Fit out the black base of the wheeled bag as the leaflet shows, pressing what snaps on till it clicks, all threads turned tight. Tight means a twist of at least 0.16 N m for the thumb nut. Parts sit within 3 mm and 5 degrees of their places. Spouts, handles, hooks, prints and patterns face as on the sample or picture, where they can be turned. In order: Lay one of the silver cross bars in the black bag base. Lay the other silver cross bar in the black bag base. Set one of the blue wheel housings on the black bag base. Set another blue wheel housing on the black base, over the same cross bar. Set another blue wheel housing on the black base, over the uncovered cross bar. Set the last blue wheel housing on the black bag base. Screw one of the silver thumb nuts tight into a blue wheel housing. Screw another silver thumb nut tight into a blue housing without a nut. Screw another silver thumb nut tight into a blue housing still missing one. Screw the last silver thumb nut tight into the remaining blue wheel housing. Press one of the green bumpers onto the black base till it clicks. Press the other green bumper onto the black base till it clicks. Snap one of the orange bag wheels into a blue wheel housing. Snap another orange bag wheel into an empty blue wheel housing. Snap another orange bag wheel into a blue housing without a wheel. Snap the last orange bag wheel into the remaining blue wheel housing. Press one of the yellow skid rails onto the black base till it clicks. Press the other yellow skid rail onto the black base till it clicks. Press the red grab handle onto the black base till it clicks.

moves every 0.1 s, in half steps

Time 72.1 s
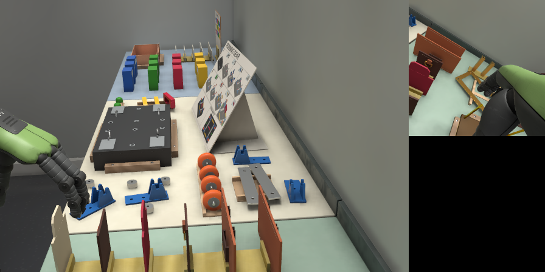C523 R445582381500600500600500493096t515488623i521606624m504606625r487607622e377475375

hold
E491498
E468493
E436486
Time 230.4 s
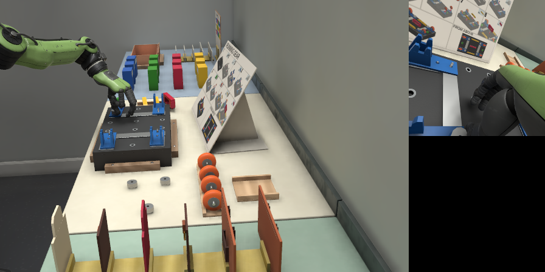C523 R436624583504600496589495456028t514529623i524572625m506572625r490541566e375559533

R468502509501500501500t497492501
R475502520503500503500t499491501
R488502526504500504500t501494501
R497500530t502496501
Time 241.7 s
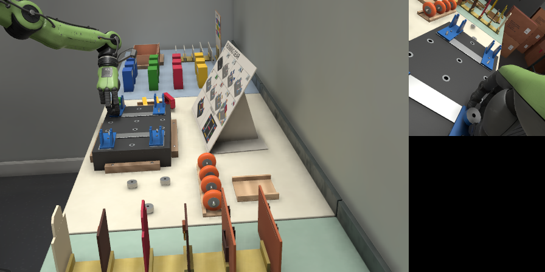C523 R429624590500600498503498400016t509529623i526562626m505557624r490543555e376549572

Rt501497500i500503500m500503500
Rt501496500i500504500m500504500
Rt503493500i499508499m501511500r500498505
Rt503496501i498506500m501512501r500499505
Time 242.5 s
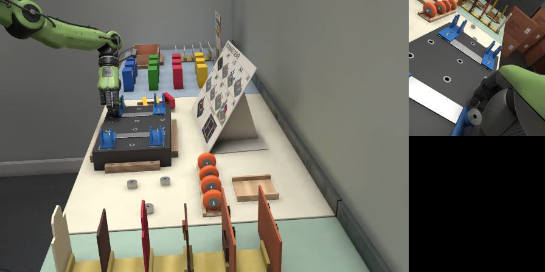C523 R429624590500600499503499400033t515523624i524571625m506571625r490540565e376548572

Rr500500502
Rr500500501
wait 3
R500500500500492500500
R500500500500482500500
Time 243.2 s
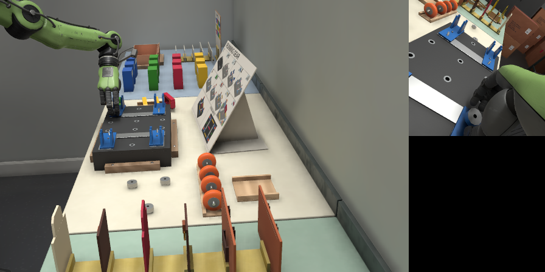C523 R429624590500600499506499400032t515523624i524571625m506571625r490540566e376549571

R500500500503466500500
R500500500503452500500
R499500498504442502500
R500500500504440502500
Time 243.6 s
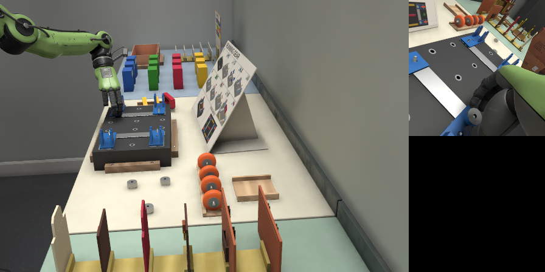C523 R429624590500600501537501407032t515523624i524571625m506571625r490540566e373557558

R503500500503438500500
R501500502500438500500
R498500501500440500500
R498500501499440498500
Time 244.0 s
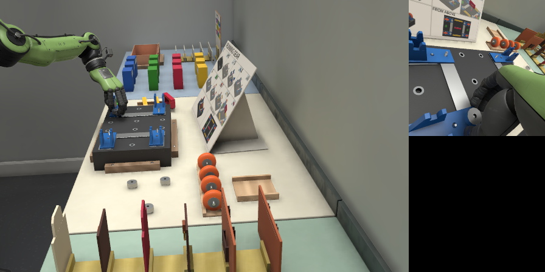C523 R429624590499600501575502433032t515523624i524571625m506571625r490540566e372561544

R501500502499440496500
R500500503499442496500
R498500501497454497500
R498500501497468497500
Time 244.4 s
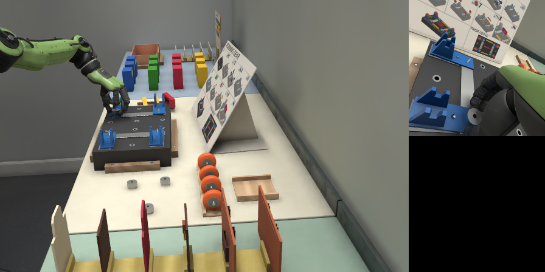C523 R430624590502600499595498469032t515523624i524571625m506571625r490540566e372561532

R498500501499484498500
hold
hold
R501502502502500499500t500504500i499495500m500496500
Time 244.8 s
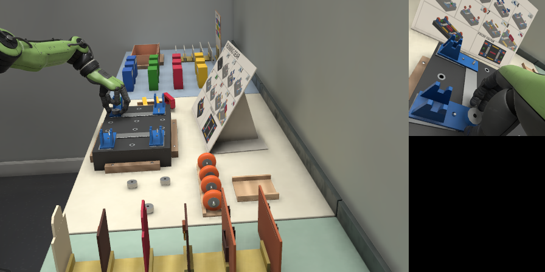C523 R429624590502600498597497476032t515523624i524571625m506571625r490540566e372561530

Rm500495500
R501500502500500500500t500504500i500495500m500495500
Rt500504500i500495500m500495500
R500500500t500499500i500495500m500495500
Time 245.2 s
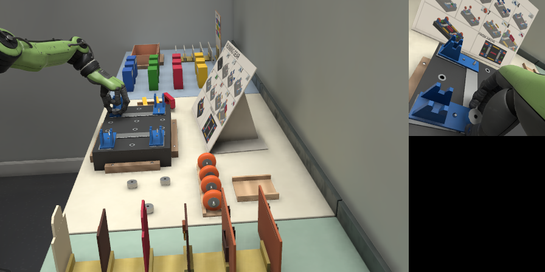C523 R430624590503600499597497476023t515527625i524564626m506565625r490540566e372561530

Rt500499500i500494500m500495500
Rt500502500i500499500m500499500
Rt501517496i499494498m500495497r500500499
Rt503531489i498488495m500489494r500500497
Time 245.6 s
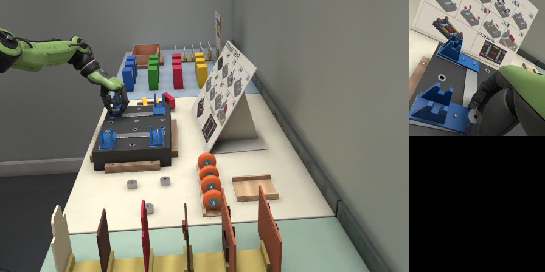C523 R430624590503600499597497476019t515528624i524561626m506562625r490540565e372561530

R500500500500502500500t504537484i497483493m499484492
R500500500501512502500t502528489i498487495m499487494r500500497
R500498500503524503500t502524491i498489496m500489495r500500497
R502498499503540503500
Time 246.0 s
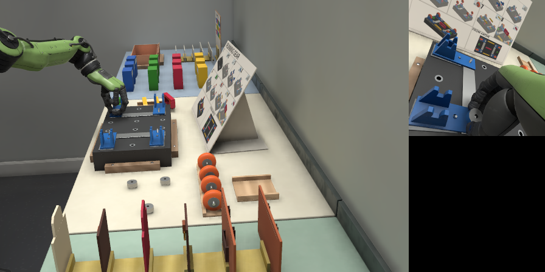C523 R430624590502600500595498467017t514530624i525561625m506562625r490540562e372562533

R502500499504552505500r500500497
R500500500501560504500t505525491
R500498500501562504500t508528489i497488495m499486494r500501497
R500498500501562502500t511531487i497487495m498484493
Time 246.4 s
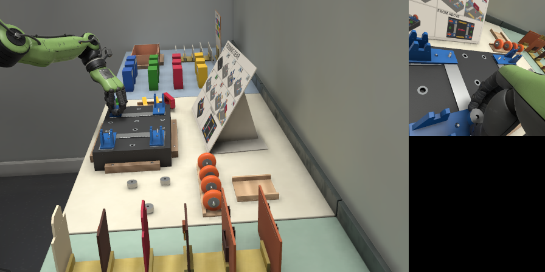C523 R430624590499600502569502428015t508530623i524558624m507563625r490541558e372561545

R499498498500562500500t513534485i497486494m498481491r500501498
R499498498497562500500t516534485i497488495r500501499
R499498498497562500500t519533485r500501499
R500498500497562500500i496488495r500501499
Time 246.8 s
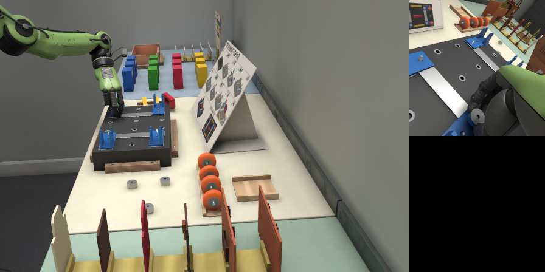C523 R430625590500600500531500405013t504532622i525559624m505561624r490542556e374557559

R500498500497556500500t523533486
R501498502499542498500i496483493m500486493
R505498503502526499500t522532485i496481492m501490495
R508498503502512499500
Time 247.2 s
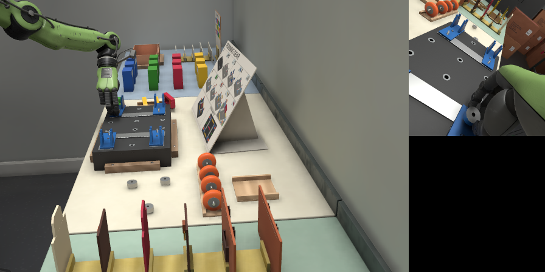C523 R428625589500600498504498400009t507535622i525562625m505555622r490543556e376549571

R510496502502504499500t522530485i495478490m500493496
hold
hold
Rt515523491i497482493m500496498
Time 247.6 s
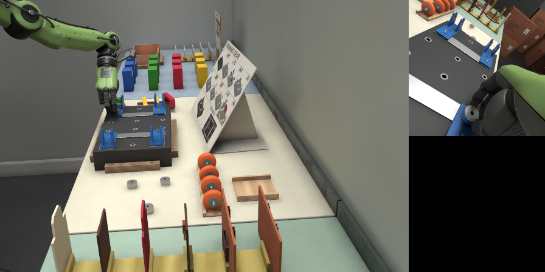C523 R428624589500600498503498400007t509536622i523563626m505552620r490543556e376549572

Rt505507498i500493498m500502501
Rt498498500i501500500m500505502
Rt498497500i500501500m500506502
Rt500497500i500502500m500506502
